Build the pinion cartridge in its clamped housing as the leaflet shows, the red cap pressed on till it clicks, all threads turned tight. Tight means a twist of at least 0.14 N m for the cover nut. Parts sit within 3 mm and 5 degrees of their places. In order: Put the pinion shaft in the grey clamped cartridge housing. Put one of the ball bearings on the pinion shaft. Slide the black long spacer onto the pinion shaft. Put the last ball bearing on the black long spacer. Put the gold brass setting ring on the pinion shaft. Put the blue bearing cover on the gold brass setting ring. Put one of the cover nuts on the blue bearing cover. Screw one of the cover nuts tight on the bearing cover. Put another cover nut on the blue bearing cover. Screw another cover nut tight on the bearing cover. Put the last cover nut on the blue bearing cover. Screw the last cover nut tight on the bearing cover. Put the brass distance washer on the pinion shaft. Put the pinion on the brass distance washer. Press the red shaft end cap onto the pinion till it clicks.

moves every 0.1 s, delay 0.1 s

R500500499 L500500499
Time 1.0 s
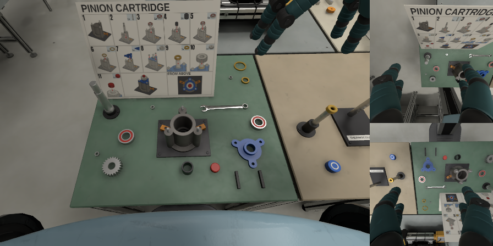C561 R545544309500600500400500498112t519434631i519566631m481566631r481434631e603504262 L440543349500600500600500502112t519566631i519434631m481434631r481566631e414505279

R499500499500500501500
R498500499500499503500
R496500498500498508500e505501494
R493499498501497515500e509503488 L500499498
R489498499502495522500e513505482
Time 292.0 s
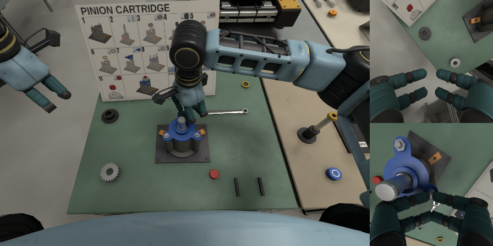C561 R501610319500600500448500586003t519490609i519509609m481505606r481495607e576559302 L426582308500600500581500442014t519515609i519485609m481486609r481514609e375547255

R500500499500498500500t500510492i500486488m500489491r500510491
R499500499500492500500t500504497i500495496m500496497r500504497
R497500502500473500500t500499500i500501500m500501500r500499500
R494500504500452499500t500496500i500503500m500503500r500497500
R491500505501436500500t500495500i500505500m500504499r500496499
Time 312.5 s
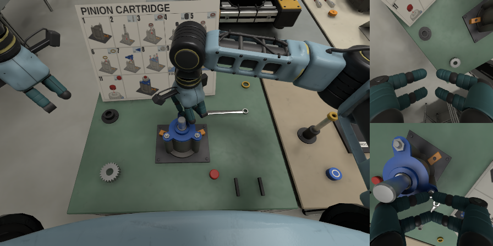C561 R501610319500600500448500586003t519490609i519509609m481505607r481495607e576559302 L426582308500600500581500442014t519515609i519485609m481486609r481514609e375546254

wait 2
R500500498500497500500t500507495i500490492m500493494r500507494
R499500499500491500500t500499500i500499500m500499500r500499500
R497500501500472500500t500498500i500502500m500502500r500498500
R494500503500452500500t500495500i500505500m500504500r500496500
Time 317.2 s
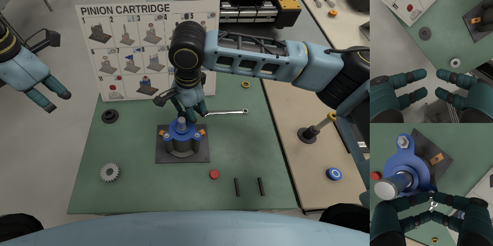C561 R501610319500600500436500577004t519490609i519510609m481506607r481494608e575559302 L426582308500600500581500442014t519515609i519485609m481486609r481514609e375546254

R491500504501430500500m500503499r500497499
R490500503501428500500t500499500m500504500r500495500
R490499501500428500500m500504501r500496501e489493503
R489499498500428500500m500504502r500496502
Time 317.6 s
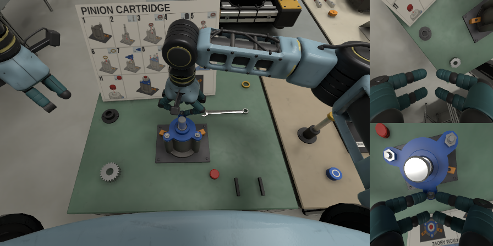C561 R498610321500600500402500519012t519485609i519514609m481510607r481490607e573558303 L426582308500600500581500442014t519515609i519485609m481486609r481514609e375546255

R490499496500428500500
R491500493500428500500
R493499492500432500500
R495499493500451500500
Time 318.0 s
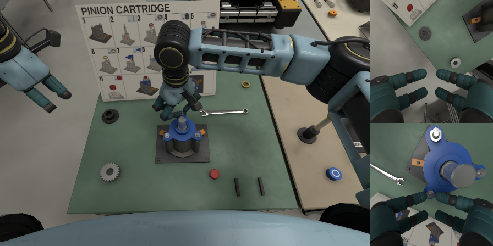C561 R494611320500600500426500433012t519486609i519514609m481513608r481487609e569556304 L426582308500600500581500442014t519515609i519485609m481486609r481514609e375546255

hold
hold
hold
hold
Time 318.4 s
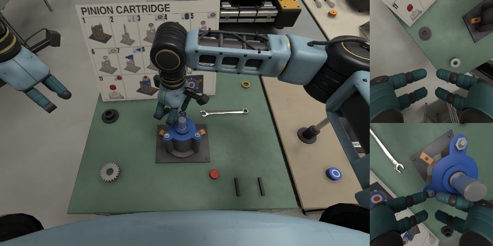C561 R493610319500600500451500413012t519486609i519514609m481514609r481486609e568556304 L426582308500600500581500442014t519515609i519485609m481486609r481514609e375546255

hold
R502500500501501500500t500505500i500495500m500496500r500505500
R502500500500503500500
R502500500500504500500t500505500i500495500m500495500
R501499499500505501500t500499500i500495500m500495500r500505500
R501500499500505501500t500499500i500501500m500496501r500505501
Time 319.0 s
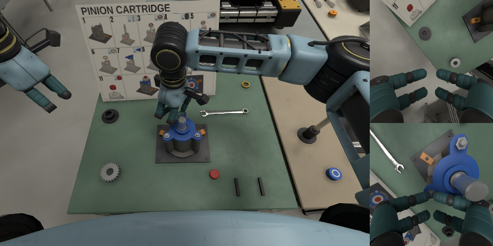C561 R493610319500600500449500414004t519490609i519510609m481510609r481491609e568556304 L426582308500600500581500442014t519515609i519485609m481486609r481514609e375546255

R502500500500508500500i500501500m500496501
R504500502500526500500t500504498i500496497m500497498r500502498e502498500
R506500504500546500500i500494497m500497496r500503496e503498500
R509500505501561500500t500505498i500494497m500496496
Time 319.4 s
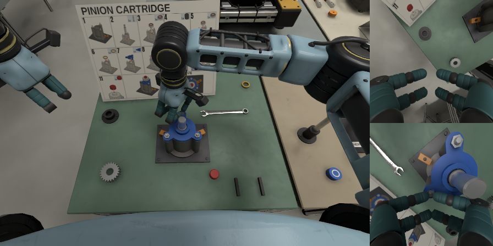C561 R493610319500600500440500420004t519489609i519510609m481507610r481494610e568556304 L426582308500600500581500442014t519515609i519485609m481486609r481514609e375546255

R511500504501568500500t500505497i500493496m500496496r500504496
R512500502500570500500
R512500500500570501500t500506496i500492494m500495496r500505496
R512500497500570501500i500491494
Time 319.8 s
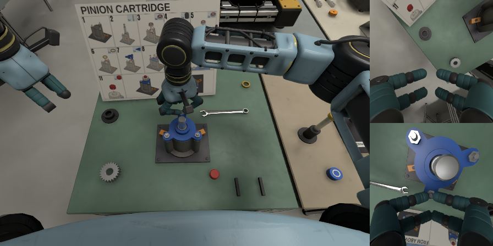C561 R496610321500600500402500480004t519489609i519510609m481506608r481494608e571556303 L426581308500600500581500442014t519515609i519485609m481486609r481514609e375546254

R512500495500570500500e511503497
R511500493500571500500t500507495i500490493m500494495r500506495
R509500492500567500500
R506500493500548500500t500507495i500489492m500493495r500507495
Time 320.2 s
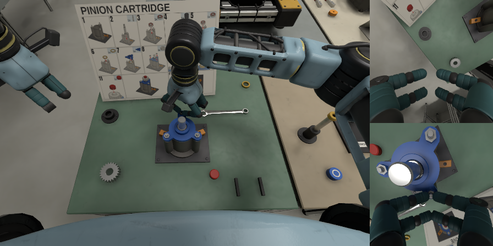C561 R500610320500600500418500557003t519490609i519509609m481506607r481494607e574558302 L426582308500600500581500442014t519515609i519485609m481486609r481514609e375546254

R504500496500526500500
Rt500508494i500488491m500492494r500508494
hold
Ri500487490m500491493r500509493
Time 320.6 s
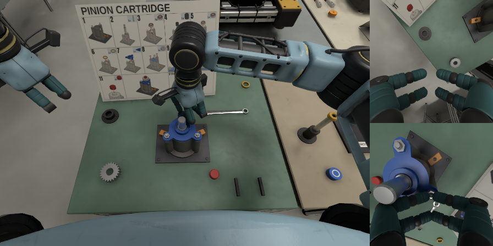C561 R501610319500600500448500585003t519490609i519509609m481506607r481495607e576559302 L426582308500600500581500442014t519515609i519485609m481486609r481514609e375546254

hold
R501500499500499500500t500505497i500493495m500495497r500505497
R501500499500497500500t500501500i500501500m500501500r500499500
R499500501500484500500t500498500i500502500m500502500r500498500
R497500504500462500500t500495500i500505500m500504500r500496500
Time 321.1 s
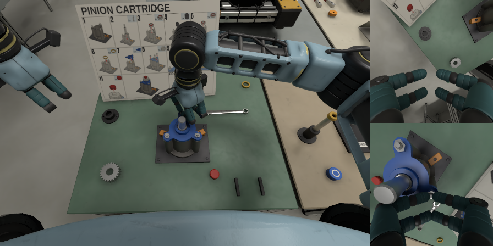C561 R501610319500600500447500585003t519490609i519510609m481506607r481494608e576559302 L426582308500600500581500442014t519515609i519485609m481486609r481514609e375546255

R494500505500444500500
R492500505501433500500t500498500i500503500m500504500r500495500e491494503
R490499503501429500500m500504501r500496501e488491504
R490499501501428500500r500496501
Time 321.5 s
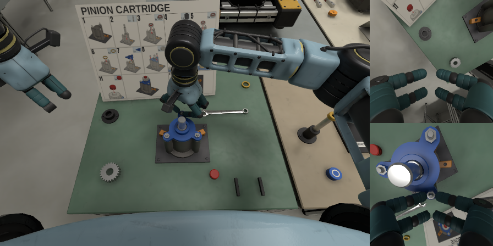C561 R499611321500600500408500539012t519486609i519514609m481510608r481490608e574559302 L426582308500600500581500442014t519515609i519485609m481486609r481514609e375546254

R489499499500428500500m500503501
R490499497500428500500
R491500494500428500500
R492500492500428500500
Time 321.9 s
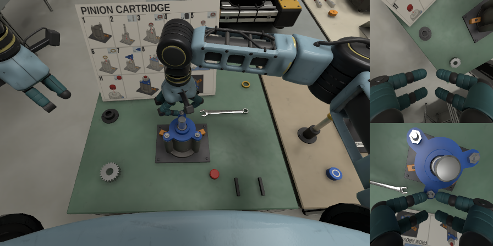C561 R496610321500600500405500468011t519486609i519514609m481513608r481487608e570556303 L426582308500600500581500442014t519515609i519485609m481486609r481514609e375546255

R494500492500441500500e495496501
R497499495500462500500
R499499497
hold
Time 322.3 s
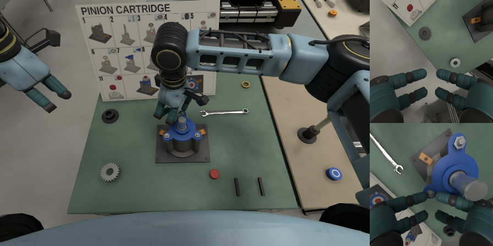C561 R493611319500600500450500413011t519486609i519514609m481514609r481487609e568556304 L426582308500600500581500442014t519515609i519485609m481486609r481514609e375546255

hold
hold
R501500499501502500500t500505500i500495500m500496501r500504501
R501500500501504500500
R501499500500505500500t500505500i500495500m500495500r500505500
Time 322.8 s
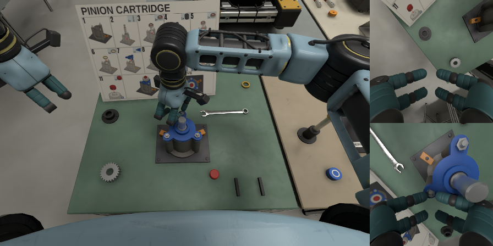C561 R493611319500600500452500412010t519487609i519513609m481513609r481487609e568555304 L426582308500600500581500442014t519515609i519485609m481486609r481514609e375546255

R501499500500505500500t500499500i500495500m500495500r500505500
R501500499500505500500i500500499m500495500r500505500
R502500500500508500500i500501500m500495500r500505500
R504500502500524501500t500505498i500496497m500497497r500503497
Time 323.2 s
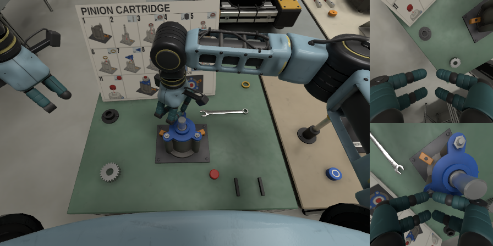C561 R493610319500600500448500415004t519489609i519509610m481508609r481492609e568555304 L426582308500600500581500442014t519515609i519485609m481486609r481514609e375546254

R506500504500542501500t500505498
R509500504500556500500
R510500504500562500500i500494496m500497497r500503497e506502499
R511500502500564500500t500505497e507500499
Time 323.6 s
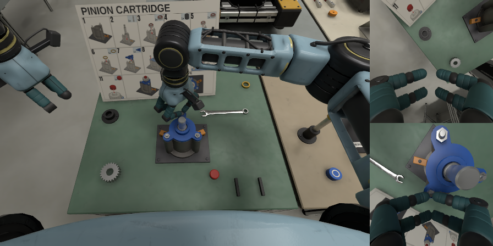C561 R494611320500600500419500441003t519490609i519509609m481507608r481494608e569557303 L426582308500600500581500442014t519515609i519485609m481486609r481514609e375546254

R510500501501562500500i500493495m500496497r500504497
R508500499501545500500i500492495
hold
R502500499500509500500t500506496i500491494m500495496r500505496
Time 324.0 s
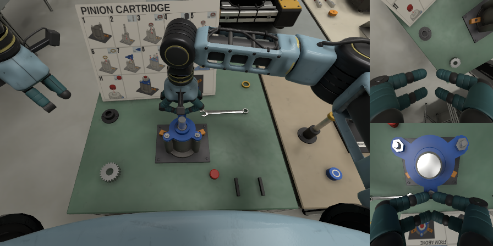C561 R497610321500600500400500505003t519490609i519509609m481506608r481494607e572556303 L426582308500600500581500442014t519515609i519485609m481486609r481514609e375546254

hold
Rt500507495i500490492m500494495r500506495
hold
R500500499500499500500t500504498i500494497m500497498r500503498
R500500499500497500500t500500501i500500501m500500501r500500501
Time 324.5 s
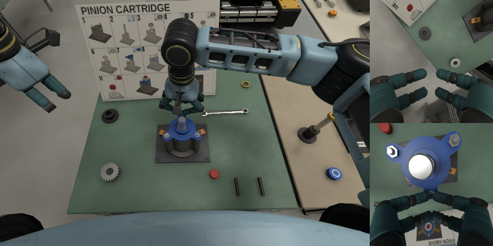C561 R498610321500600500401500513003t519490609i519509609m481506607r481495607e572557303 L426582308500600500581500442014t519515609i519485609m481486609r481514609e375546255

R498500499500485500500t500498500i500502500m500502500r500498500
R495500499500465500500t500495500i500505500m500504500r500496500
R492500498500447500500m500504499r500496499
R491500496500437500500t500497500m500504500r500496500
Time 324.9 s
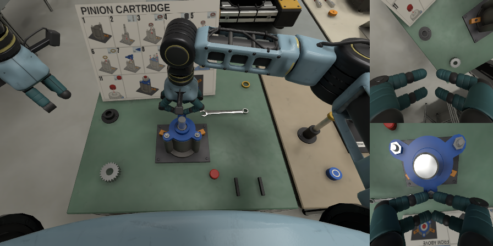C561 R497610321500600500400500504005t519489610i519510610m481507608r481493608e571557303 L426582308500600500581500442014t519515609i519485609m481486609r481514609e375546255

R492500494500434501500t500500499m500504501r500496501
R493500492500433501500r500496501e495496501
R495499492501444500500r500497501e496495501
R497499495501464500500r500498501e496496501
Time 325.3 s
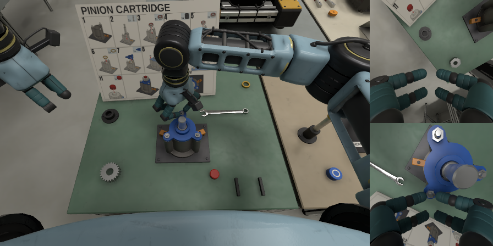C561 R494610320500600499421500439013t519485609i519514610m481512608r481488608e569556304 L426582308500600500581500442014t519515609i519485609m481486609r481514609e375546255

Rm500501501e497497501
hold
hold
hold
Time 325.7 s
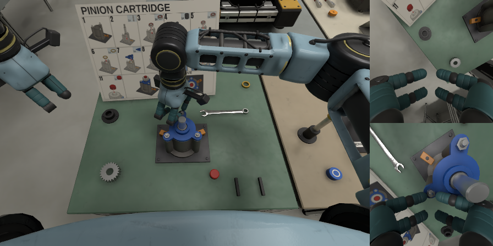C561 R493610319500600500452500412012t519486609i519514610m481513609r481486609e568555304 L426582308500600500581500442014t519515609i519485609m481486609r481514609e375546255

hold
Rt500505500i500494499m500495500r500505500
hold
R501500499t500505500m500495500
Rt500505500i500495500m500495500r500505500
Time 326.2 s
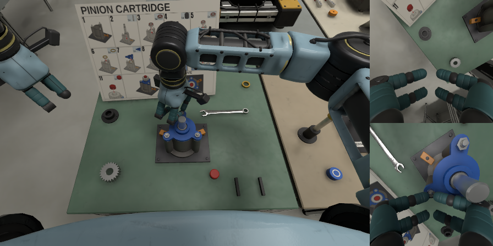C561 R493610319500600500452500412004t519490609i519510609m481510609r481490609e568555304 L426581308500600500581500442014t519515609i519485609m481486609r481514609e375546255

Rt500499500i500501500m500495500r500505500
hold
Rt500505496i500493494m500495495r500505495
Ri500493495m500495495r500505495
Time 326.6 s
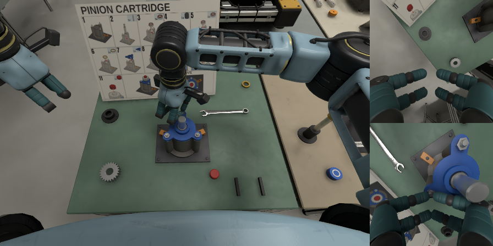C561 R493610319500600500452500412004t519489609i519510609m481506610r481493609e568554304 L426581308500600500581500442014t519515609i519485609m481486609r481514609e375546255

Rt500504499i500496498m500498497r500502497
Rt500504498i500495497m500497497r500502498
Ri500494497r500503498
Rt500504497i500493496m500496497r500504497
Rt500505497
Ri500492495m500495496r500505496
hold
Rt500506496i500491494m500494496r500506496
R501500499500502500500
R501500499500504500500t500507495i500490493m500493495r500507495
R501500499500507500500
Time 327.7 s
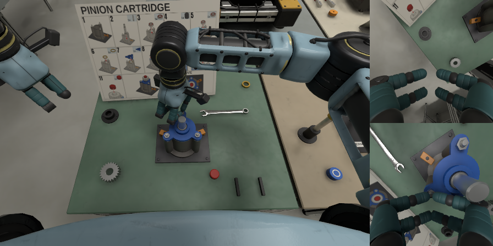C561 R493610319500600500451500413003t519490609i519510609m481505607r481494607e568554304 L426581308500600500581500442014t519515609i519485609m481486609r481514609e375546255

R502500500500508500500t500508494i500489492m500492494r500508494
R502500500500509501500
R502500500500510501500i500488491m500491493r500509493
R502500500500510500500
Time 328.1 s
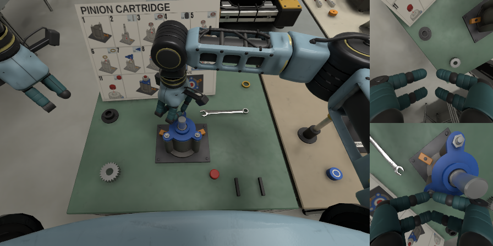C561 R493610319500600500445500417003t519490609i519509609m481505607r481494607e568555304 L426581308500600500581500442014t519515609i519485609m481486609r481514609e375546254

R502500500500510500500t500509493i500487490m500490492r500509492
R502500499501509500500t500510493i500486489m500490491r500510492
R502500499501509500500
R502500499501510500500t500510492i500485488m500489490r500511491
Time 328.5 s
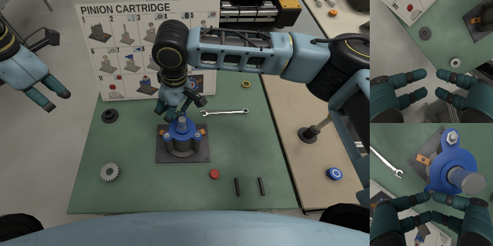C561 R494610320500600500435500424003t519490609i519509609m481505607r481495607e569555304 L426581308500600500581500442014t519515609i519485609m481486609r481514609e375546254

R502501499500510500500
R502500499500510500500t500511491i500484487m500488490r500512490
R502500499500510500500
R502500499500510500500i500483486m500487489r500512489
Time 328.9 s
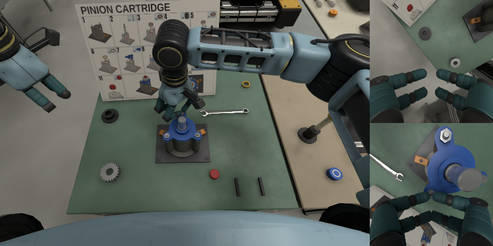C561 R494610320500600500427500431003t519490609i519509609m481505607r481495607e569555304 L426581308500600500581500442014t519515609i519485609m481486609r481514609e375546254

R502500499500510501500t500512490i500483485m500487488r500513488
R502500499501510501500
R502500499501510500500i500482484m500486487
R502500499501510500500
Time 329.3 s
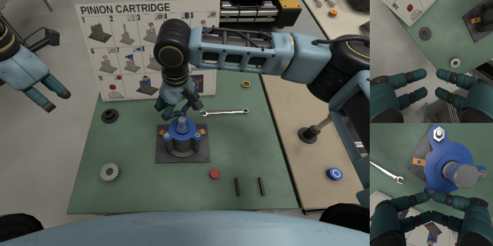C561 R494610320500600500421500439003t519490609i519509609m481505607r481495607e569556303 L426581308500600500581500442014t519515609i519485609m481486609r481514609e375546254

R502501499500510500500
R502500499500510500500
R502500499500510500500
R502500499501510500500
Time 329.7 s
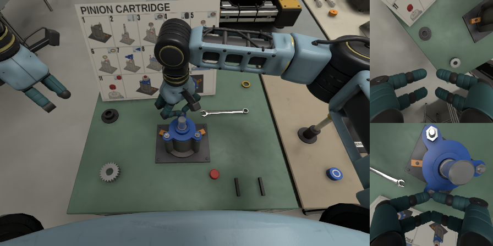C561 R495610321500600500416500446003t519490609i519509609m481505607r481495607e569556303 L426581308500600500581500442014t519515609i519485609m481486609r481514609e375546254

R502500499501510500500
R502501499501510500500
R502501498500510501500
R502501498500509501500
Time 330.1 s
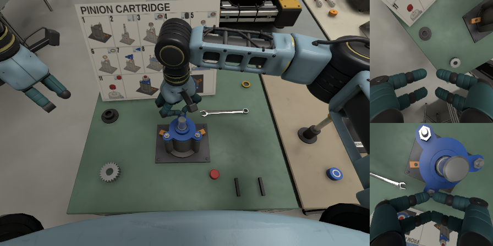C561 R495610321501600500411500455004t519490609i519510609m481505607r481495607e570556303 L426581308500600500581500442014t519515609i519485609m481486609r481514609e375546254

R502501498
R502501497500504500500
hold
hold
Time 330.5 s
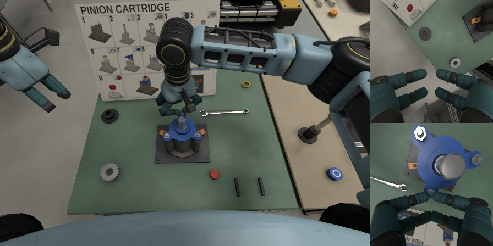C561 R495610321500600499407500462004t519490609i519510609m481505607r481495607e570556303 L426581308500600500581500442014t519515609i519485609m481486609r481514609e375546254

hold
R501501497501501500500t500507495i500490492m500492494r500507494
Rt500499500i500499500m500501500r500501500
Rt500498500i500502500m500502500r500498500
Rt500496500i500505500m500504500r500496500
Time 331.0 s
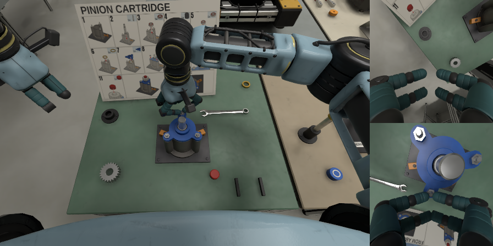C561 R495610321500600500407500463004t519489609i519509609m481506608r481494607e570556303 L426581308500600500581500442014t519515609i519485609m481486609r481514609e375546254

Rt500495500i500506500m500503499r500496499
Ri500504500
Rt500499500m500504500r500496500
Rt500501500m500505501r500496501
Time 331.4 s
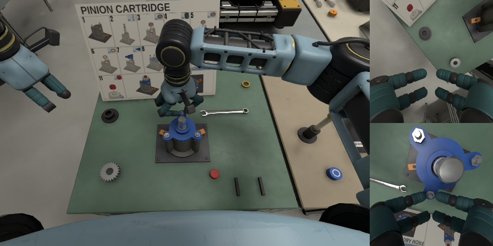C561 R495610321500600500407500463014t519484609i519515609m481509607r481490607e570556303 L426581308500600500581500442014t519515609i519485609m481486609r481514609e375546255

Rr500496502
hold
Rm500502501
Rm500501501
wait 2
Lt500501502i500499502m500498503r500502503
Lt500512513i500488513m500488514r500512514
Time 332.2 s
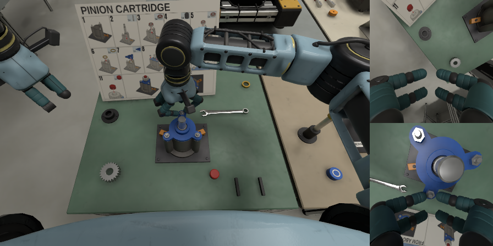C561 R495610321500600500407500463013t519485609i519515609m481514609r481486609e570556303 L426581308500600500581500442014t519515609i519485609m481486609r481514609e375546255

Lt500529521i500469522m500469522r500531522
Lt500541519i500456519m500456519r500544519
Lt500539509i500461510m500460510r500540510
Li500477503m500476503r500524503
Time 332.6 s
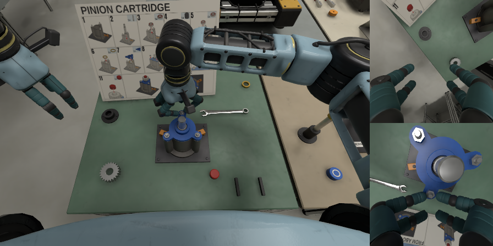C561 R495610321500600500407500463013t519485609i519515609m481514609r481486609e570556303 L426581308500600500581500442080t519549632i519453631m481453631r481547631e375546255

Li500487499m500487499r500513499
hold
Li500497499
R502494499t500489501i500511501m500511501r500488501 Lt500488500i500511500m500511500r500489500
